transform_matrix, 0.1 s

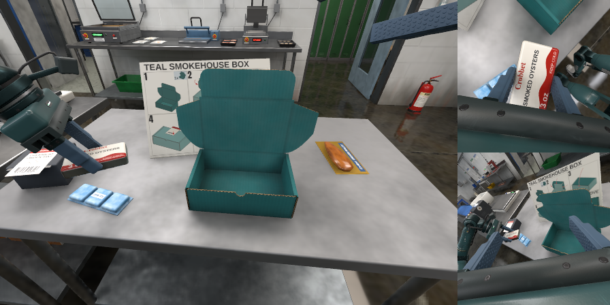R 363 -100 407, 67 67 -31, 58 -74 -33, 110. L 406 285 182, 21 -39 -90, -86 -50 1, 57. Base. Head 5 36. Camera 117 7 412, 81 7 -58, 8 -100 0
right matrix: 0.453 0.583 0.674 0.363 -0.040 -0.742 0.669 -0.100 0.890 -0.330 -0.313 0.407; gripper: 0.110
left matrix: 0.456 -0.864 0.215 0.406 -0.773 -0.504 -0.385 0.285 0.441 0.010 -0.898 0.182; gripper: 0.057
base: 0.000 0.000 0.000
head: 0.084 0.620

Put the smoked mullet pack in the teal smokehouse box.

right matrix: 0.460 0.577 0.674 0.367 -0.038 -0.746 0.664 -0.102 0.887 -0.332 -0.322 0.404
left matrix: 0.456 -0.864 0.215 0.406 -0.773 -0.504 -0.386 0.285 0.441 0.010 -0.897 0.182; gripper: 0.048
